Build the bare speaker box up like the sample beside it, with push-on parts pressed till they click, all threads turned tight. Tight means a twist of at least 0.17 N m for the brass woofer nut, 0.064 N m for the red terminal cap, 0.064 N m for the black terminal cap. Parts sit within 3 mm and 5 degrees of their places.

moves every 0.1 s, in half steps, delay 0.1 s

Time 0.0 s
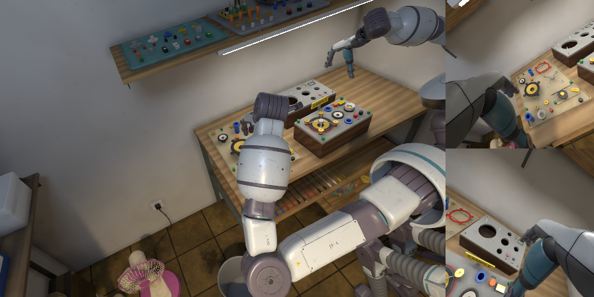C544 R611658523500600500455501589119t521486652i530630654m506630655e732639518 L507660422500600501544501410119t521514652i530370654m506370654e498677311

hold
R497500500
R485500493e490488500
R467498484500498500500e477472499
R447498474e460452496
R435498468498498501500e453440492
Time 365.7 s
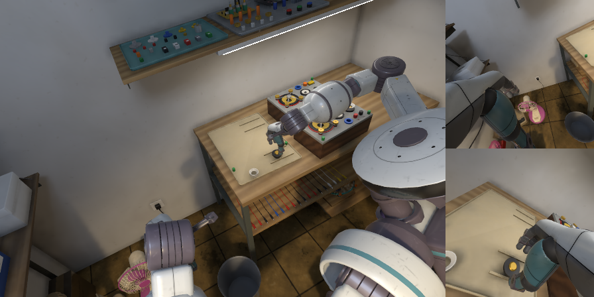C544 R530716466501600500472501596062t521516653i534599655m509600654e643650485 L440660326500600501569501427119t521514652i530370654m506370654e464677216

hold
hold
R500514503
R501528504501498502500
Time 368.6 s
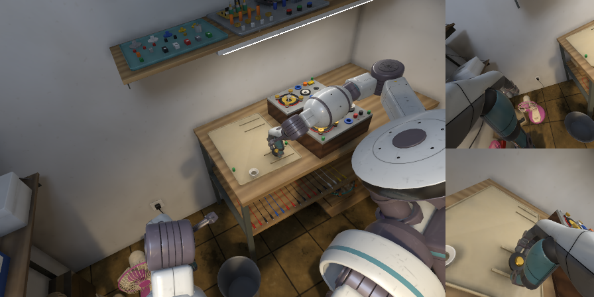C544 R530722467500600500471500596042t521525653i534588655m509588654e644653485 L440660326500600501569501427119t521514652i530370654m506370654e464677216

R500480500
hold
hold
hold
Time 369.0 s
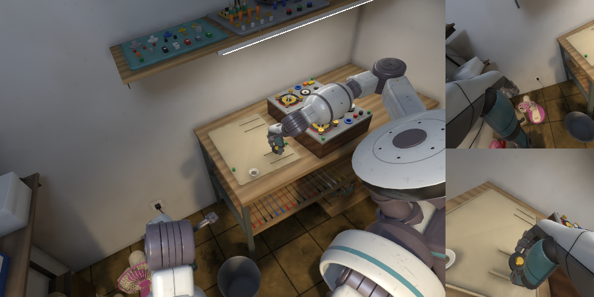C544 R530718467500600500471500596042t521525653i534588655m509588654e645652485 L440660326500600501569501427119t521514652i530370654m506370654e464677216

R500476500
R502448503500502500500e505476497
R512424516500506500500e521464492 Le502500499
R523414533500508500500e532464490
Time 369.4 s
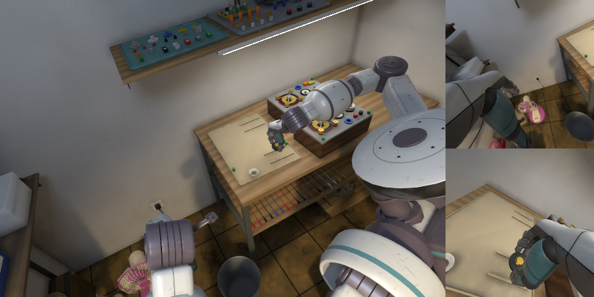C544 R530711467500600500472500596042t521525653i534588655m509588654e645650485 L440660326500600501569501427119t521514652i530370654m506370654e464677216

R538422549500512500500e548474488
R548432564500516500500e555486488
R552444573500520500500e555492488
R555450576500520500500e554492486
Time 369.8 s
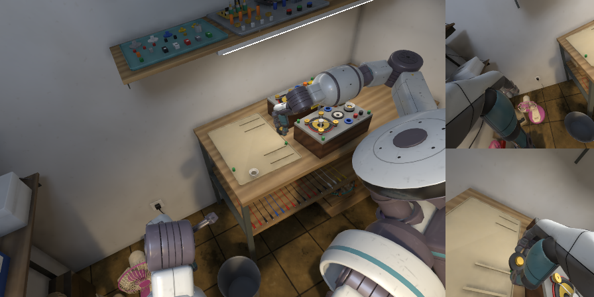C544 R539696479499600500481500598042t521525653i534588655m509588654e655644482 L440660326500600501569501427119t521514652i530370654m506370654e464677216

R558462577500520497500
R558466581502522499500
R559472583502522499500
R561476585502522499500e542502487
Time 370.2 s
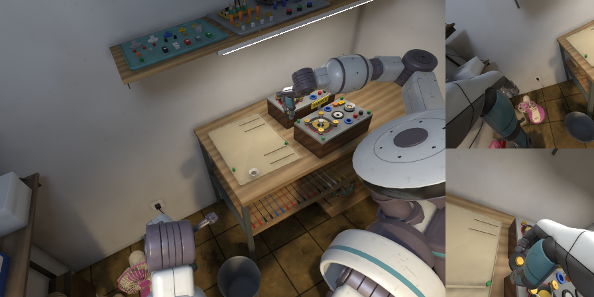C544 R551687496500600500497500600042t521525653i534588655m509588654e665644480 L440660325500600501569501427119t521514652i530370654m506370654e465677216

R562480583502522499500e540500486
R561482582502522499500
R561486585502522499500
R561490585502522499500
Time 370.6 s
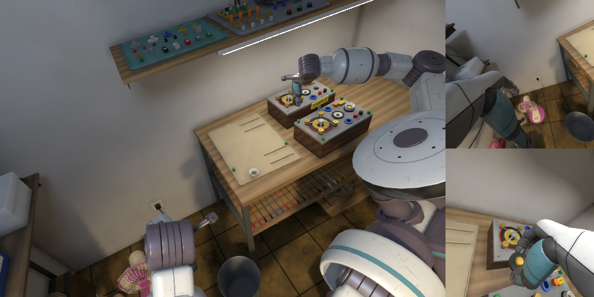C544 R564683514500600500513500599042t521525653i534588655m509588654e674645477 L440660325500600501569501427119t521514652i530370654m506370654e464677216

R562494586502522499500e521506492
R561496585503522500500e523502491
R561498585503522500500e515504494
R562502583502522499500e514506495
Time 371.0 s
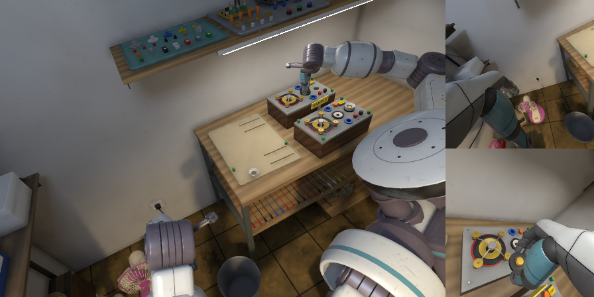C544 R577682532500600500529500596042t521525653i534588655m509588654e679647476 L440660326500600501569501427119t521514652i530370654m506370654e464677216

R561508585502522499500
R561512585502522499500
R561520585502522499500
R559526583502522499500e498506501
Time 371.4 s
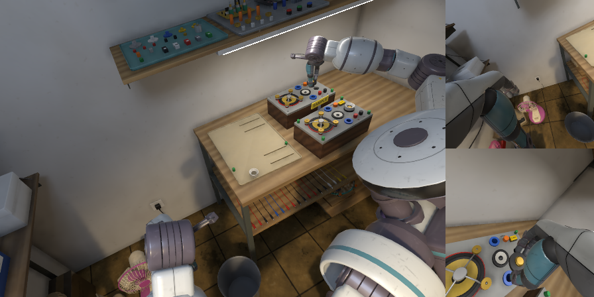C544 R590684550500600500544500590042t521525653i534588655m509588654e680649475 L440660326500600501569501427119t521514652i530370654m506370654e464677216

R554540575502520499500e498506501
R543550563504516499500e495510503
R525554539503510498500
R509546516
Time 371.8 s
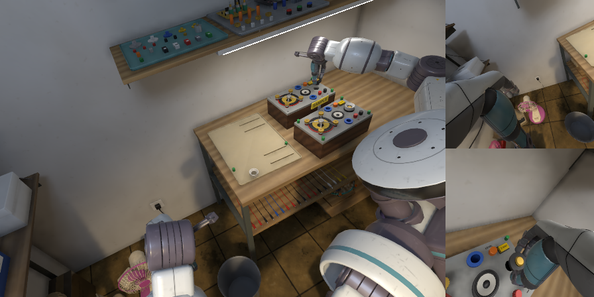C544 R601693565501600500556499583042t521525653i534588655m509588654e679651476 L440661326500600501569501427119t521514652i530370654m506370654e464677216

R500526503
hold
R499500498501500502500
hold
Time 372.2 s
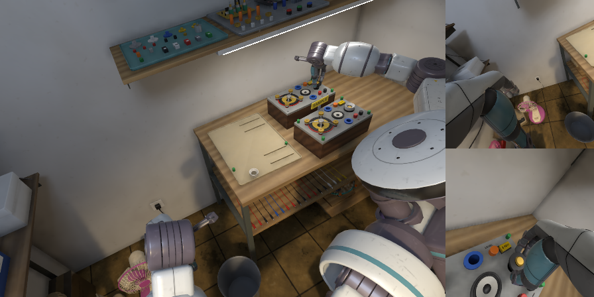C544 R601698566501600501556499583042t521525653i534588655m509588654e679653476 L440660326500600501569501427119t521514652i530370654m506370654e464677216

R500502500
R500504500
R500508500501500502500
R500510500
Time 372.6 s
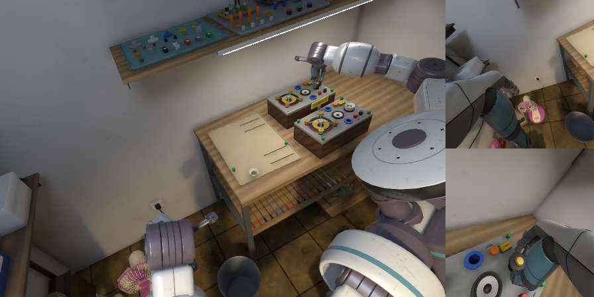C544 R601698566501600501556499583042t521525653i534588655m509588654e680653476 L440660326500600501569501427119t521514652i530370654m506370654e464677216

R500510503
R499508498
R499506496t502512498
R502508499
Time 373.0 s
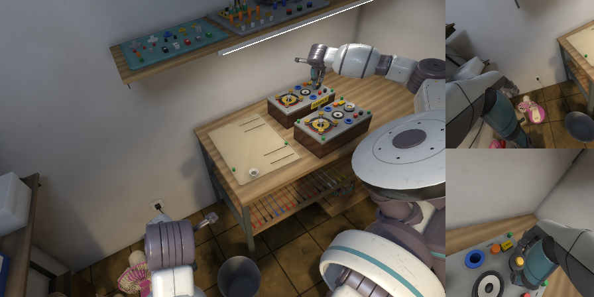C544 R601700566500600501556499583042t521525653i534588655m509588654e680654476 L440660326500600501569501427119t521514652i530370654m506370654e464677216

R501508502
R498510501
R498510501
R500508500
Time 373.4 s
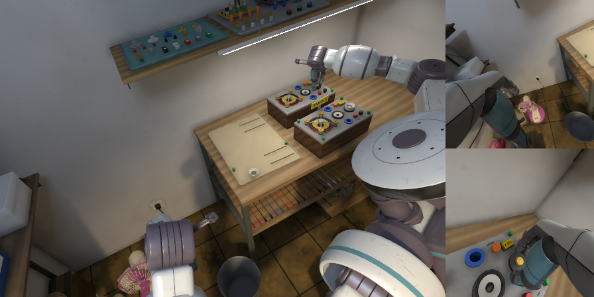C544 R601702566500600501556499583042t522525653i534588655m509588654e680654476 L440660326500600501569501427119t521514652i530370654m506370654e464677216

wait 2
Rt501506499i500497499m500497499
Rt499500500i500499500m500499500
Rt500499500i500501500m500501500
hold
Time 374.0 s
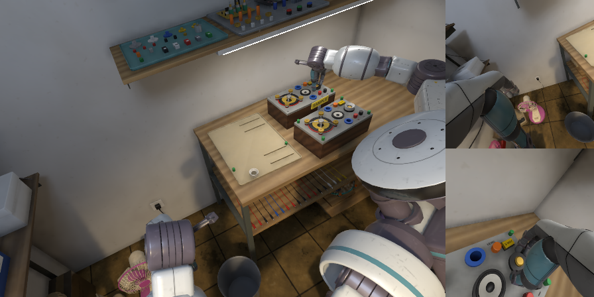C544 R601703566500600501556499583043t522525653i534588655m509588654e680655476 L440660326500600501569501427119t521514652i530370654m506370654e464677216

Rt500499500i500501500m500501500
Rt500499500i500501500m500501500
Rt500494500i500505500m500506500
Rt499492500i500507500m500507500
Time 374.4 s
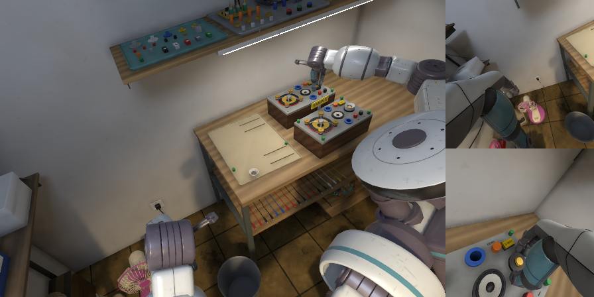C544 R601703566500600501556499583046t522524653i534590655m509590654e680655476 L440660326500600501569501427119t521514652i530370654m506370654e464677216

Rt499492500
Rt499494500
hold
hold
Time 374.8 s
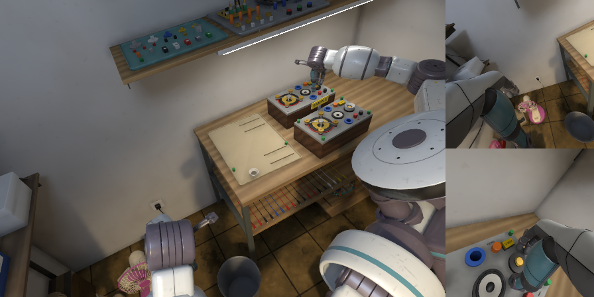C544 R601703566500600501556499583060t521516653i534596655m509597654e680655476 L440660326500600501569501427119t521514652i530370654m506370654e464677216

R500496500t500499500
R500488500t500501500
R500474500t500503500
R500464500t500504500
R495456493500496500500t500504500e499480498
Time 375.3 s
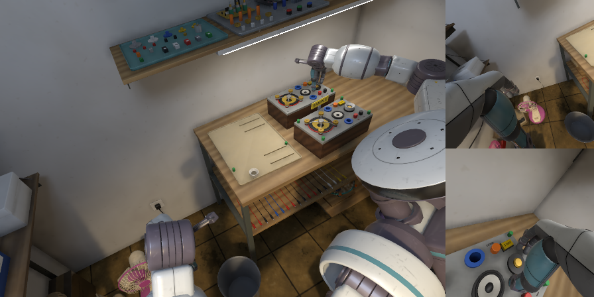C544 R601700566500600501556499583060t521516653i534597655m509597654e680654476 L440660326500600501569501427119t521514652i530370654m506370654e464677216

R486452483500490500500t500504500i499498500m500498500
R470452465500482500500t500501500i499500500m500499500
R455466444499472498500
R444474432500464500500m500501500
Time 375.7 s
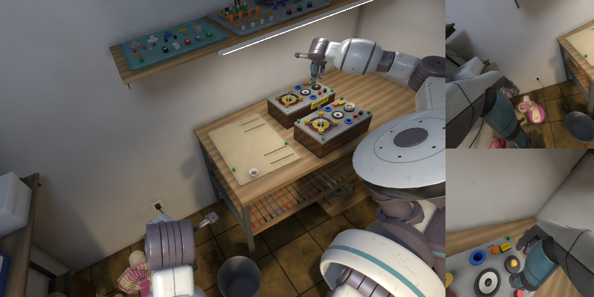C544 R598691562500600501550499586055t521520653i533596655m509595654e681651475 L440660326500600501569501427119t521514652i530370654m506370654e464677216

R442484429500462500500
R440492427498462501500e513498493
R439498428498460501500e507494495
R439500428498460501500e505496497
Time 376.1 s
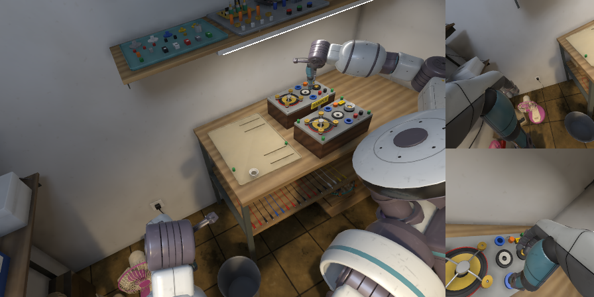C544 R586687547500600502526498597057t521519653i533596655m509596654e684651474 L440660326500600501569501427119t521514652i530370654m506370654e464677216

R440502427498462501500
R440504427498462501500
R440508427498462501500
R439508428498460501500
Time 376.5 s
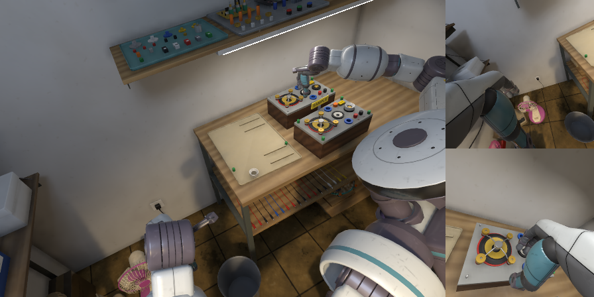C544 R573687532500600502497498600057t521519653i533596655m509596654e685651473 L440660326500600501569501427119t521514652i530370654m506370654e464677216

R439510428498460501500e494494502
R439512428497462500500
R439512428497462500500
R439512428498462501500
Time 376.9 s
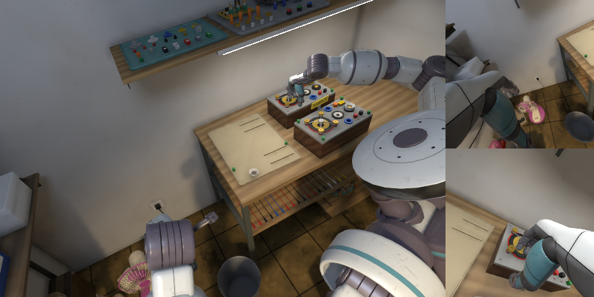C544 R560689516500600501469499595057t521519653i533596655m509596654e683650474 L440660326500600501569501427119t521514652i530370654m506370654e464677216

R438514427497460502500e483494507
R439516428498460501500
R439514428498462501500
R439516428498462501500
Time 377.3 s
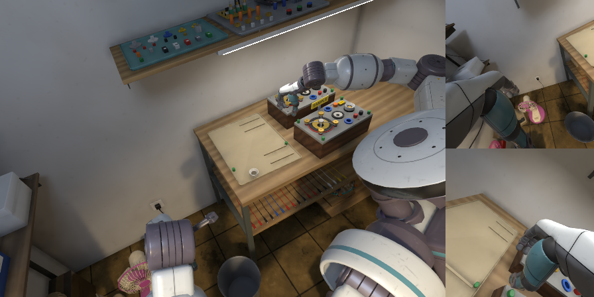C544 R548692501500600501444499583057t521519653i533596655m509596654e678650476 L440660326500600501569501427119t521514652i530370654m506370654e464677216

R439518428498462501500e465498513
R439518428498462501500e465494513
R439518428498460501500e460496514
R438520427498460501500e456496514
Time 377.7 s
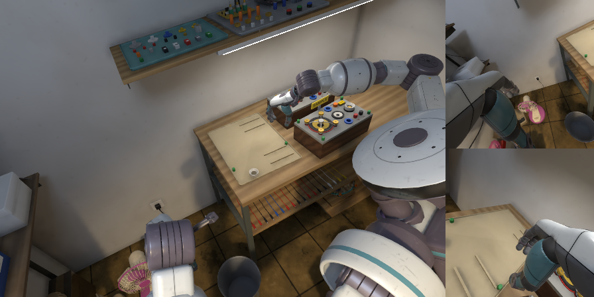C544 R535695486500600501423500564057t521519653i533596655m509596654e671649479 L440660326500600500569501427119t521514652i530370654m506370654e464677216

R439522428498462501500e449498514
R439524428497462500500e444500515
R439524428498462501500e442504515
R439524428498462501500e440500513
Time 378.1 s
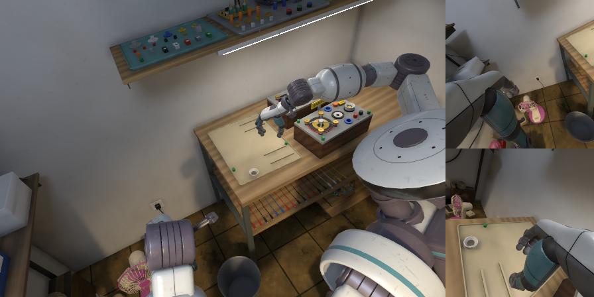C544 R522699470500600500408500539057t521519653i533596655m509596654e660648482 L440660326499600500569501427119t521514652i530370654m506370654e464677216

R439526428498462501500
R439530428498460501500
R439534428498460501500e425508509
R443544435498464501500
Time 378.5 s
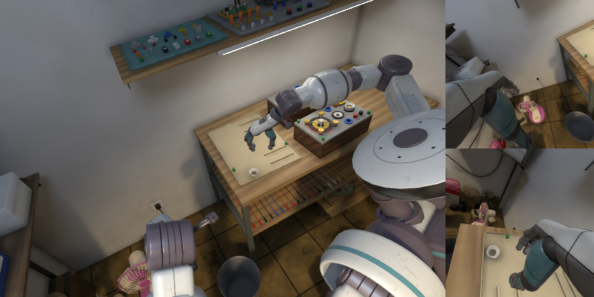C544 R509705454500600500401500512057t521519653i533596655m509596654e646649485 L440660326499600500569501427119t521514652i530370654m506370654e464677216

R451556442500470500500
R468566459500480500500
R484560482498490501500
R496542498
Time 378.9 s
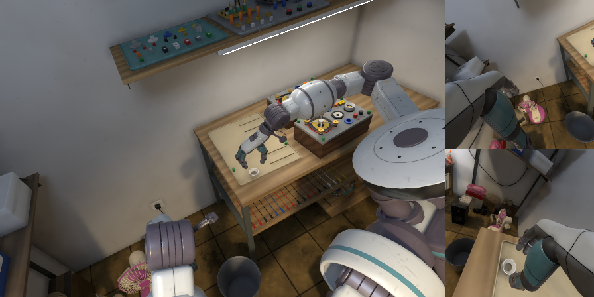C544 R499716442501600500401501490057t521519653i533596655m509596654e632653486 L440661325500600500569501427119t521514652i530370654m506370654e465677216

R501518502
hold
hold
hold
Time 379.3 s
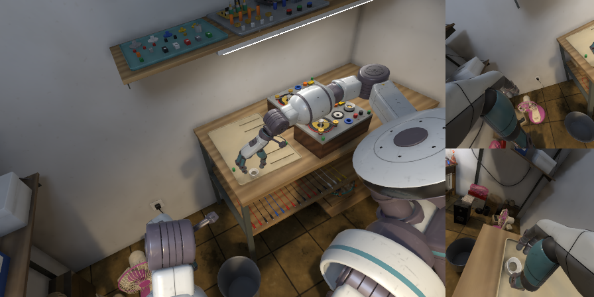C544 R499721442500600499401500488057t521519653i533596655m509596654e632657486 L440660326500600501569501427119t521514652i530370654m506370654e464677216

R501516502e500500500
R501530504
R500532503
R500528500
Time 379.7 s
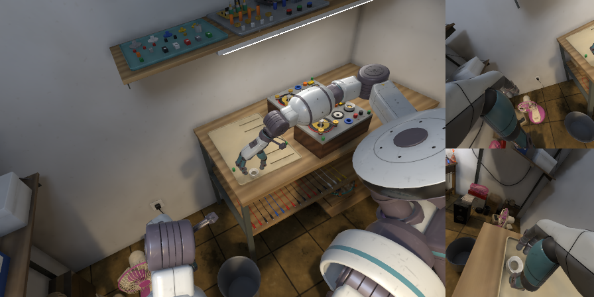C544 R499724442500600499401500488057t521519653i533596655m509596654e631657486 L440660326500600501569501427119t521514652i530370654m506370654e464677216

R500520500
R500512500
R500506500
hold
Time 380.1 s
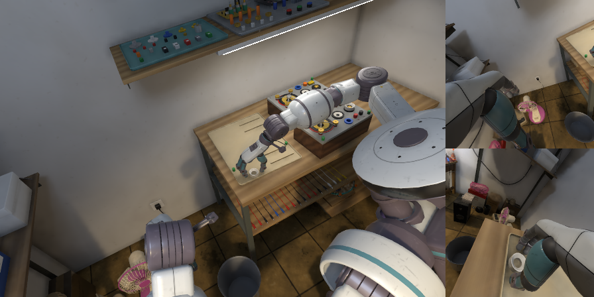C544 R499729442500600499401500488057t521519653i533596655m509596654e631660486 L440660326500600501569501427119t521514652i530370654m506370654e464677216

hold
Rt500502500i501498500m500499500
Rt500505500i501495500m500495500
Ri500494500
Rt500505500i500494500m500496500
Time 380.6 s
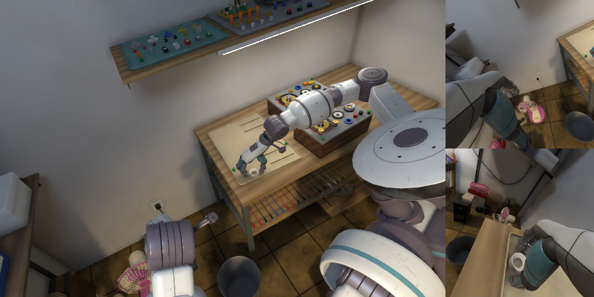C544 R499729442500600499401500488051t521522653i534593655m509594654e631660486 L440660326500600501569501427119t521514652i530370654m506370654e464677216

Rt500504500i500494500m500496500
Rt500504500i500494500m500496500
Rt500504500i500494500m500496500
Rt500504500i500494500m500496500
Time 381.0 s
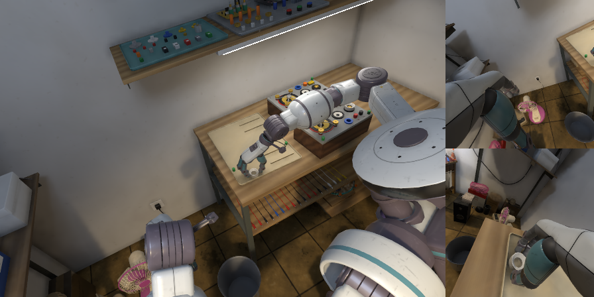C544 R499729442500600499401500488041t522526653i534586655m509589654e631660486 L440660326500600501569501427119t521514652i530370654m506370654e464677216

Rt500499500i500499500m500496501
Rm500496500
Rm500495500
Rm500494500
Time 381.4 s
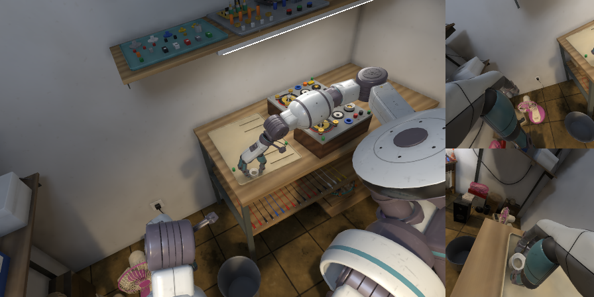C544 R499729442500600499401500488039t521525653i534585655m509584655e631660486 L440660326500600501569501427119t521514652i530370654m506370654e464677216

Rt500506499i500496499m500499499
Rt500511499i499494499m500498499
Rt501514498i499493499m500498498
R500494500t501510499i499495499
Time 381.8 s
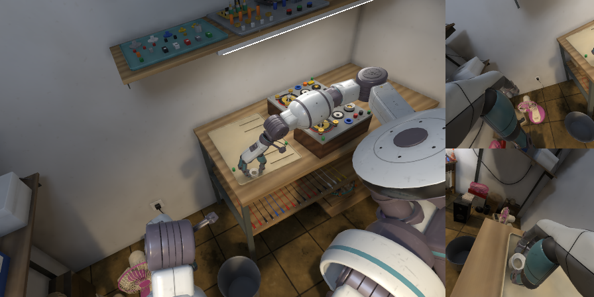C544 R499729442500600499401500488036t521527653i534583655m509583654e631660486 L440660326500600501569501427119t521514652i530370654m506370654e464677216

R500488500
R500482500
R500478500
R500472500e502480499
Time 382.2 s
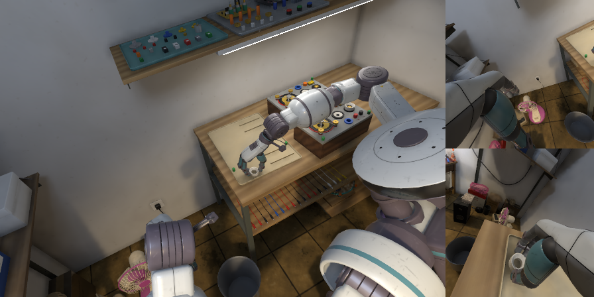C544 R499726442500600499401500488036t521527654i534583655m509583654e631659486 L440660326500600501569501427119t521514652i530370654m506370654e464677216

R500470500
R500480500
R500494500
hold
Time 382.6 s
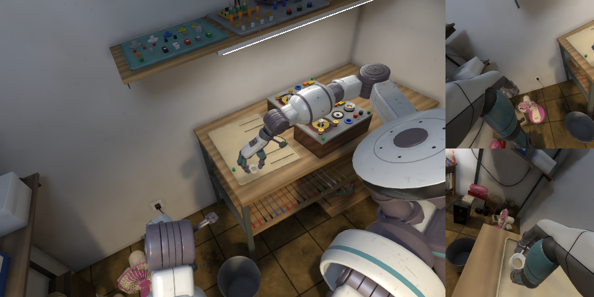C544 R499722442500600499401500488036t521527654i534583655m509583654e632656486 L440660325500600501569501427119t521514652i530370654m506370654e464677216

hold
R501474502
R509448509500502500500
R527434530500504500500
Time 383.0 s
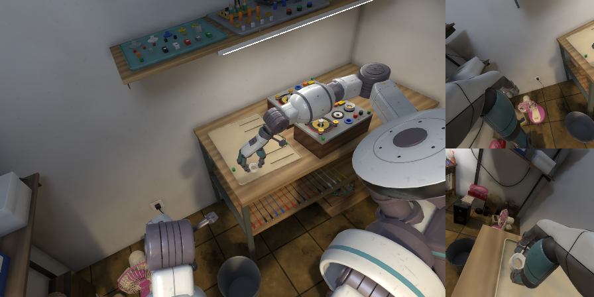C544 R499718443500600499401500489036t521527654i534583655m509583654e632655486 L440661326500600501569501427119t521514652i530370654m506370654e464677216

R544436552500506500500e560474494
R557444570500508500500e576482492
R564454575500510500500e579488490
R567464580499510498500
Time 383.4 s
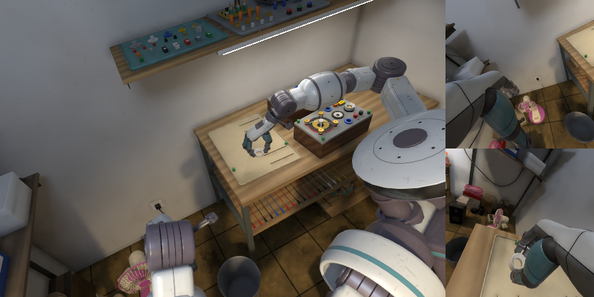C544 R509706454500600500400500494036t522527654i534583655m509583654e644651485 L440661326500600501569501427119t521514652i530370654m506370654e464677216

R565468581499510498500t500510498i499494498
R568476582499510498500t500512498m500496499e574508484
R568476582502512499500e570502482
R569476583502512499500t500510498e569502480
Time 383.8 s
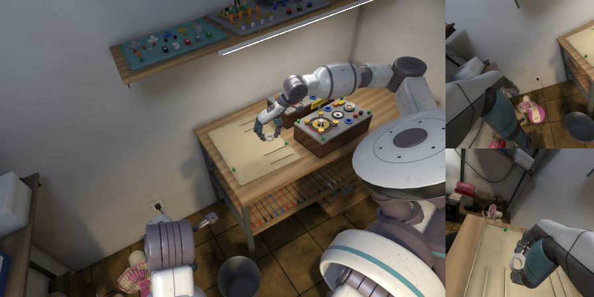C544 R523699471500600499400500501036t521527653i534583654m509583654e661652482 L440660326500600501569501427119t521514652i530370654m506370654e464677216

R568480582500510500500t501508498i500495499m500497499e562508480
R568482584500510500500e555510480
R568484584500510497500e550508481
R569486583500510497500e546510482
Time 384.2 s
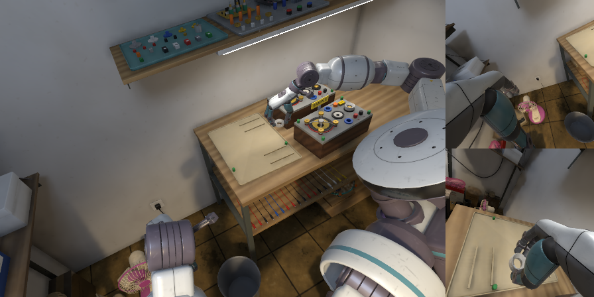C544 R538695489500600499400500509036t521527653i534583654m509583654e675653478 L440661326500600501569501427119t521514652i530370654m506370654e464677216

R568486582500510500500e545508480
R569488583500512500500e540506481
R569488583502512499500e534504483
R569490583502510499500
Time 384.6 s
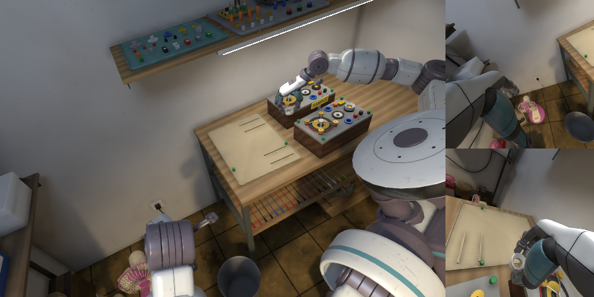C544 R552692507500600499401500517036t521527653i534583654m509583654e685655474 L440660326500600501569501427119t521514652i530370654m506370654e464677216

R569490583500510500500
R569492586500510500500
R571494585502510499500t501510499i499494499m500496499
R569496583502512499500t501512498e515500490
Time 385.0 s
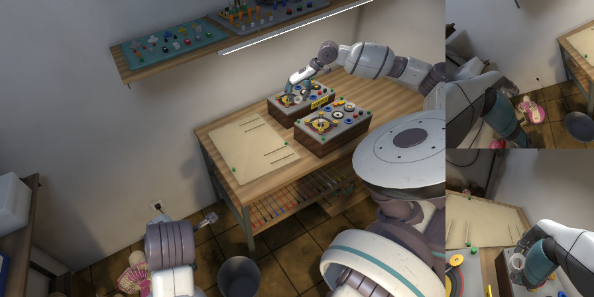C544 R567690525499600499403500524036t521527653i534583654m509583654e691657471 L440660326500600501569501427119t521514652i530370654m506370654e464677216

R569496583502512499500m500495499e513500493
R569498583500510500500e507500495
R571502585500510500500i498493498e503500498
R569502586502512499500
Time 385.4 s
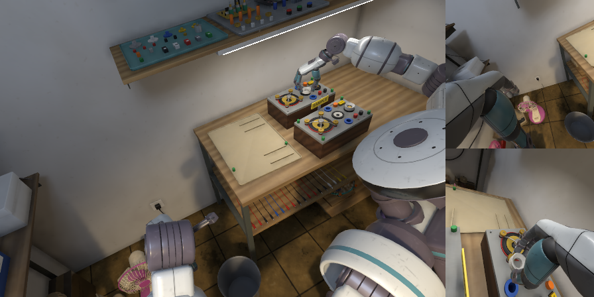C544 R582690543499600498405500531035t521528653i534583655m509583655e694658469 L440660325500600501569501427119t521514652i530370654m506370654e464677216

R568506584502512499500
R567514580502510499500
R561520575502510499500
R542532551
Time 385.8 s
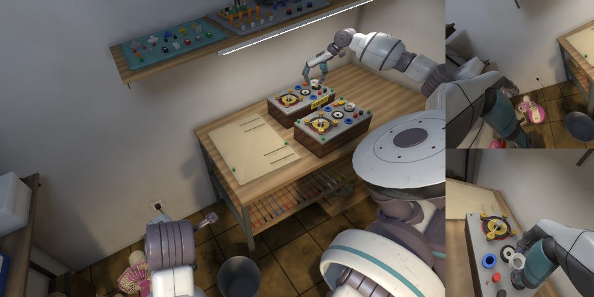C544 R596691561499600499408500539035t521527653i534583655m509583655e693658469 L440660326500600501569501427119t521514652i530370654m506370654e464677216

R520536525
R506524508502502499500
Rt501508499i500495499m500497499
R499500498
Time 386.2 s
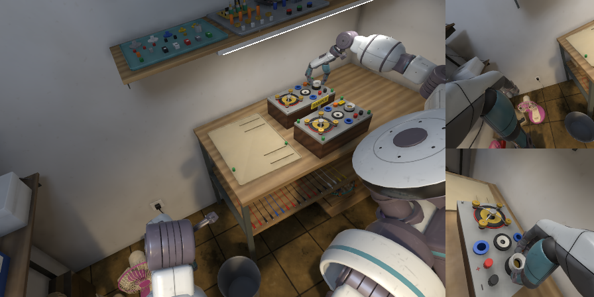C544 R601697566499600499409500541035t521527653i534583655m509583655e692660470 L440660326500600501569501427119t521514652i530370654m506370654e464677216

hold
hold
hold
R500504500
R500508500503500500500
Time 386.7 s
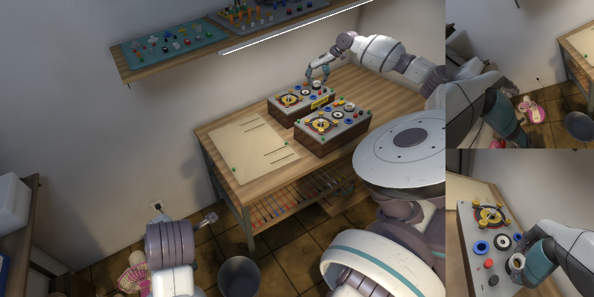C544 R601697566500600499409500541036t521527653i534583655m509583655e693660470 L440660326500600501569501427119t521514652i530370654m506370654e464677216

R500512500
R500512500500500500500
R500508500
R500506500
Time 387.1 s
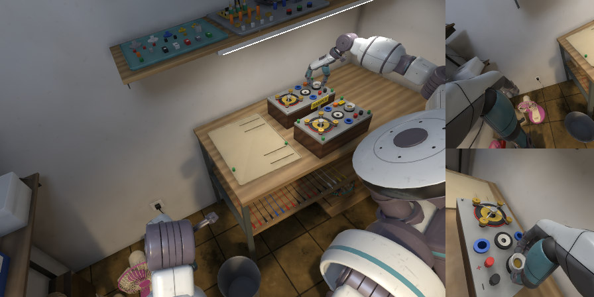C544 R601699566500600500409500541036t521527653i534583655m509583655e693660469 L440660326500600501569501427119t521514652i530370654m506370654e464677216

R500506500
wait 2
Rt502511499i499494499m500496499
Rt502512498m499495498
hold
